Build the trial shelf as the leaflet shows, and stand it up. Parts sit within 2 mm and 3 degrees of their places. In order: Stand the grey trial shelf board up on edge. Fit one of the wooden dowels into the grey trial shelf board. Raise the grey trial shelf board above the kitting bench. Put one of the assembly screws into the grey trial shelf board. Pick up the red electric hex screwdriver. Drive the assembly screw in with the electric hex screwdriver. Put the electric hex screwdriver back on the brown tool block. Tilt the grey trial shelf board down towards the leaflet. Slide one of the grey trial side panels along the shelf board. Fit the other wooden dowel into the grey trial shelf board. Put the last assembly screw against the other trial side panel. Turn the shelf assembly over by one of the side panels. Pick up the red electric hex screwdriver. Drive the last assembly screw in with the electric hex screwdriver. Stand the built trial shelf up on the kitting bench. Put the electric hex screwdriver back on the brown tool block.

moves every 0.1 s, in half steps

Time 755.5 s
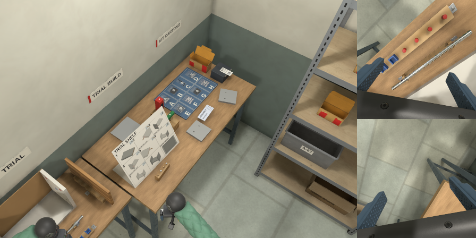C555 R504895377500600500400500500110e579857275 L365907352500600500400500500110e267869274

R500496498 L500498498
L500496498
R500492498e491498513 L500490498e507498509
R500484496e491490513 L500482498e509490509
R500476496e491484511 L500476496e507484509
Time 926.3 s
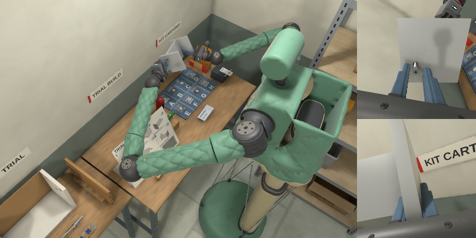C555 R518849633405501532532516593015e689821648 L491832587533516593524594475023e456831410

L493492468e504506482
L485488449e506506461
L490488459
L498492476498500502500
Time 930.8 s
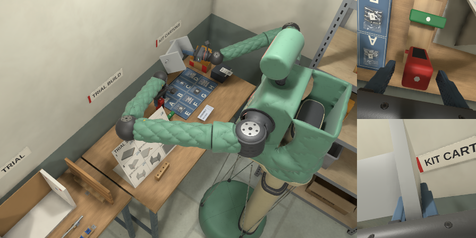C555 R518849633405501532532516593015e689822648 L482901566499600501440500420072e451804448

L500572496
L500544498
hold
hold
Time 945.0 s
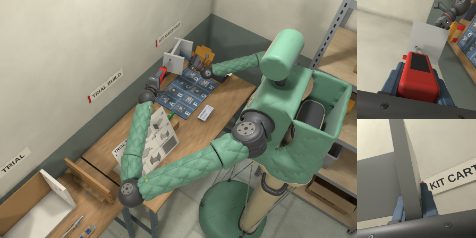C555 R515852633422448535532516594015e681856634 L485824554532517593497598483042e460819376

L505496508
hold
hold
hold
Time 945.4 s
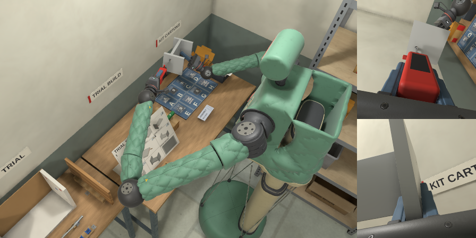C555 R515852633422448535532516593015e681856633 L485824554532517593497598483042e460819376

hold
hold
hold
L505496506
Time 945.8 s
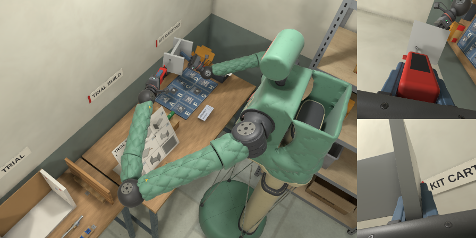C555 R515851633422448535532516594015e681856633 L485824554532517593497598483042e459819376

hold
L505496506
hold
L505496506
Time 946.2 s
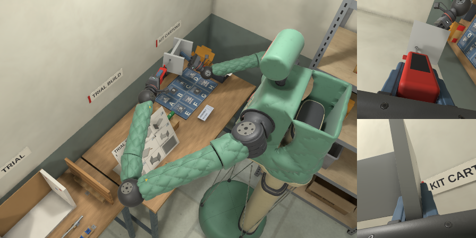C555 R515851633422448535532516594015e681856633 L485824554532517593497598483042e459819377

hold
L505496506
hold
L505496506
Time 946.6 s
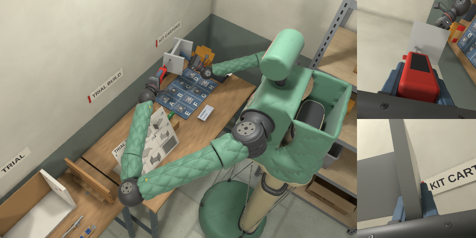C555 R515851633422448535532516594015e681856633 L485824554532517593497598483042e459819377

hold
hold
L505496506
hold
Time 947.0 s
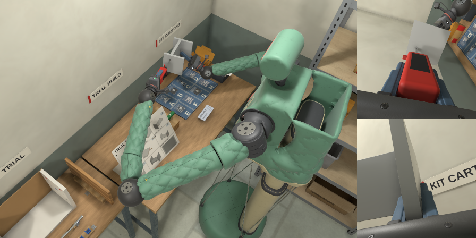C555 R515851633422448535532516594015e681856633 L485824555532517593497598483042e459819377

hold
L505496506
hold
hold
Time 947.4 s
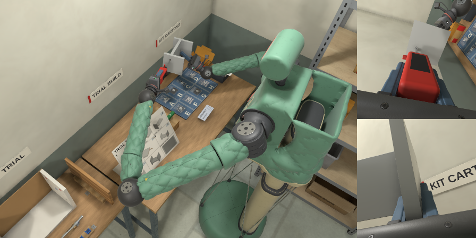C555 R515851633422448535532516594015e681856633 L485824555532517593497598483042e459819377

hold
L505496506
hold
hold
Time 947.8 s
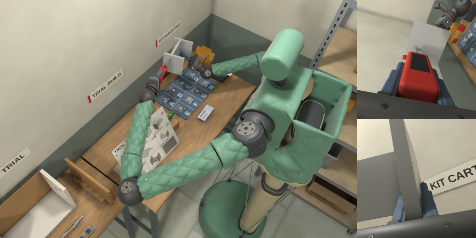C555 R515851633422448535532516594015e681856633 L485824555532517593498598483042e459819378

hold
hold
L505496506
hold
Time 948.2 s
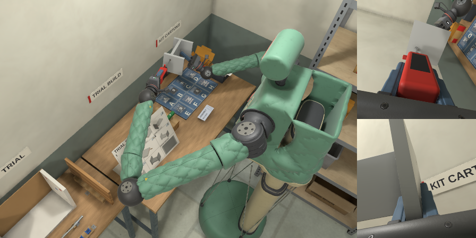C555 R515851633422448535532515594015e681856633 L485824555532517593498598483042e459819378

L503496506
hold
L505496506
hold
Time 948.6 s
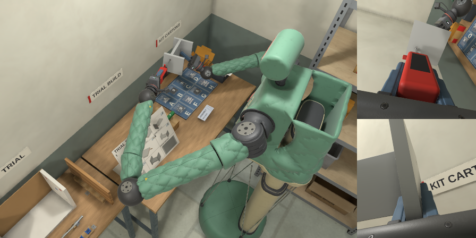C555 R515851633422448535532515594015e681856633 L485824555532517593498598483042e459819378

hold
L503496506
hold
hold
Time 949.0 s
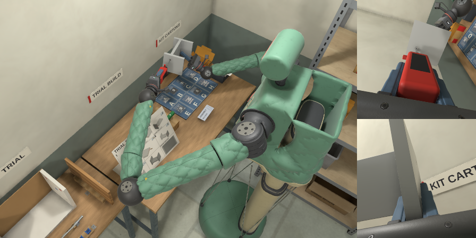C555 R515851633422448535532516594015e681857633 L485824556532517593498598483042e459819378

L505496506
hold
hold
hold
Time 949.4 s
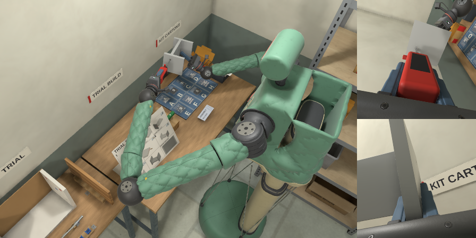C555 R515851633422447535532516594015e681857633 L486824556532517593498598483042e459819378

L503496506
hold
hold
hold
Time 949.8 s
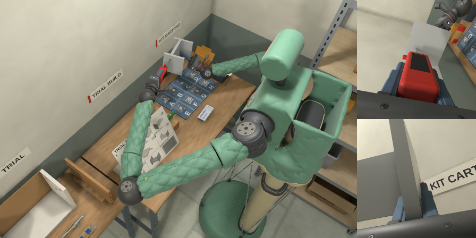C555 R515851633422448535532516594015e681857633 L486824556532517593498598483042e459819379

hold
hold
hold
hold
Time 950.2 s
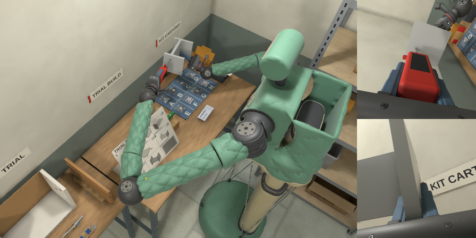C555 R515851633423447535532515594015e681857633 L486824556532517593498598483042e459819379

hold
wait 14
R499494490497494494500 L502496502
R499496492495494494500 L502494500
R499496494495496494500 L502496498
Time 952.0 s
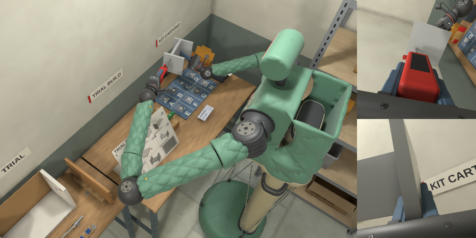C555 R515851633423447535532516593015e681857633 L486824556532517593499599483042e459819378

R502496496493498495500 L499494494
L497494490
L497492484
L491490469
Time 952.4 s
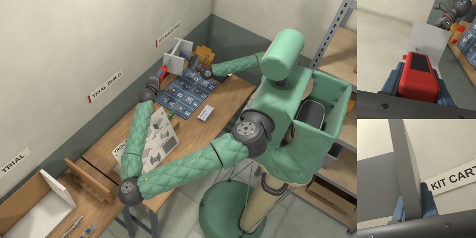C555 R515851632422447534531515594015e681857633 L486824555533517593498598482042e459819378

R505494508491498495500 L486486457
R529474533484502483500 L487486463
R552446545484504477500e552394543 L496492476502498504500
R564442544486502477500 L501508488491502507500
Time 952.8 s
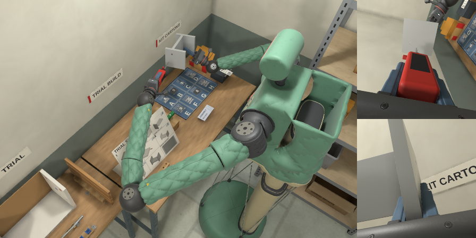C555 R522845639417462540535518592015e689844638 L483824549531518593493598483042e462820372

R568452544488502477500 L492524483479502514500
R568468536488502479500 L489532487475502514500e481444512
R565480526490504483500 L494534499475502512500e478454528
R564488520490504483500 L497536508477502512500e478466540
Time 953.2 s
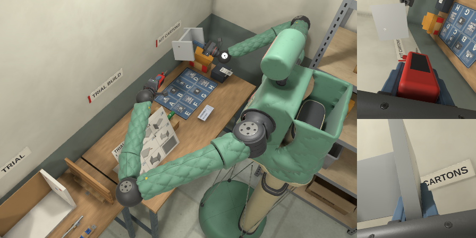C555 R537840647412480544540519590015e699808647 L482832548530538587483592465042e458809373

R566494518490502483500 L497536510477502514500
R570502514490502483500 L499534510477502514500
R575510511490504481500e502372498 L501534512477502512500
R587518508490504479500e507390485 L503538516475504514500
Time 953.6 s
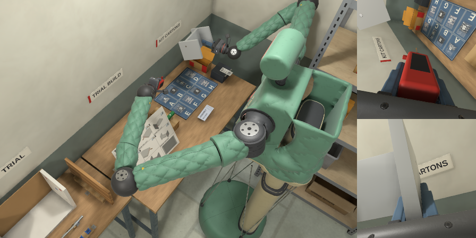C555 R552842650411497546545517588015e699772649 L481840552527556579473583450042e454802381

R603530509488504475500 L504544520469506517500
R607542504485504473500 L504548520467506517500
R602548501485504473500 L502548520467506517500
R600554499485504473500 L502548520468506519500e480470592
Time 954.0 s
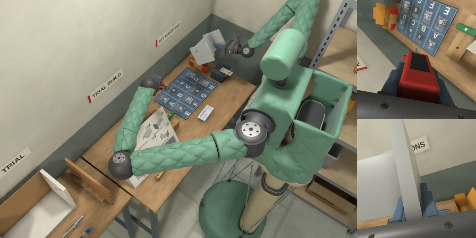C555 R574852651414520547550515585015e698744644 L481852557521576561461564434042e450797397

R596556497485504473500 L502548520467506517500
R596560491484502473500e479454492 L502546518465506515500
R595560489484502475500e480468496 L501544516467508515500
R595564487486504475500e482482502 L501544516467508517500
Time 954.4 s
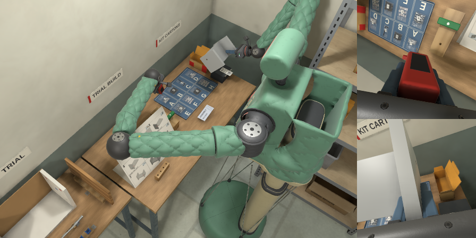C555 R595866650422543546555511583015e694731641 L481863562514591539451540423042e447790416

R593566485485504473500e480494504 L503546514467508515500
R591568486485502473500e484500505 L503546514465508515500
R591572486484502473500e483510510 L501548510465508513500
R585572486484502475500e483522514 L501546506467508513500
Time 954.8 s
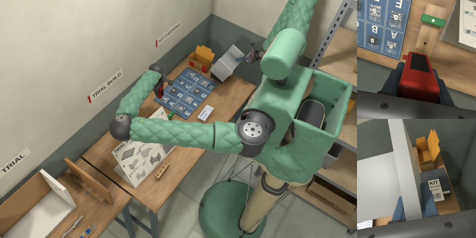C555 R614882648435564542559506581015e689728642 L481875565505599513443513419042e448787437

R587576484486502475500e484526520 L500548502469508511500
R579576483486502475500 L502548498479504508500
R575580483484502475500 L502546496
R565586482484502475500 L500530496
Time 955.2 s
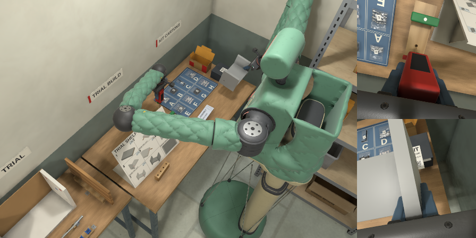C555 R631901646451580535560501580015e685734646 L481886566500600499440500420042e450788449

R551588485486502477500 L501508494
R529586489489502485500e506582524
R511580493494502497500e518592518
R502574496e525592514
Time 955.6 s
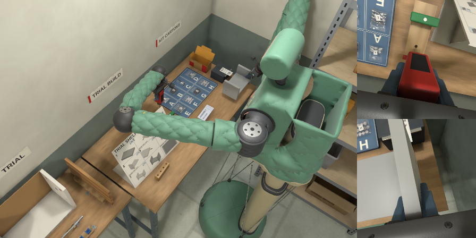C555 R637921645461587532561498579015e686750651 L481886565501600500440500420042e450790449

R500568496e537590505
R500544496e530564499
Re512526499
hold
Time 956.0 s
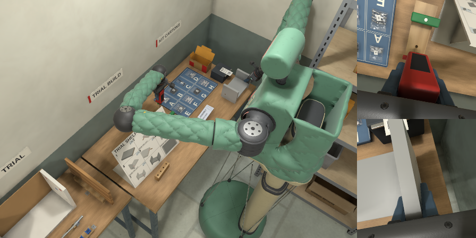C555 R637930645461586532561499579015e690762652 L482886566500600500440500420042e450790449

hold
R500494496498500504500
hold
R502494496496500504500
